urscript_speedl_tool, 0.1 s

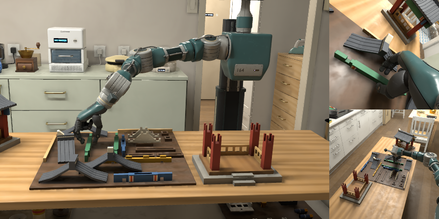R -258 437 1231, 1 100 0, -99 0 -12, 28, tips 15 25 124, 24 68 125, 6 69 125, -10 40 66, -22 39 60. Base. Camera 480, 1 25 97, 100 -3 0

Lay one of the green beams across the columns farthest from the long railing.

speedl(in_tool([-0.002, -0.002, 0.026, 0.00, 0.00, 0.00]), a=5)
rq_move(180)
set_thumb([0.000, 0.000, 0.000])
set_index([0.000, 0.000, 0.000])
set_middle([0.000, 0.000, 0.000])
set_ring([0.000, 0.000, 0.000])
set_little([0.000, 0.000, 0.000])
set_base([0.000, 0.000, 0.00])
